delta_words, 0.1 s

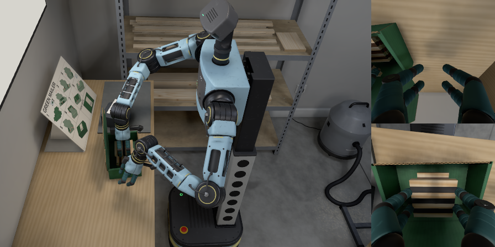R -206 1233 1073, 0 100 0, 17 0 -99, 77, tips 18 -46 131, 19 47 131, -19 47 131, -19 -47 131. L -176 1199 874, -42 91 -3, 7 0 -100, 35, tips 19 25 131, 19 -26 131, -19 -25 131, -19 26 131. Base. Camera 1324, 4 70 71, 100 -6 0

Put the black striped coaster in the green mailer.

R right 1 down 33 tipleft 1 close 15t500532495i500451488m500451488r500546489 L right 0 open 1t500500500i500501500m500500500r500500500 B500500500
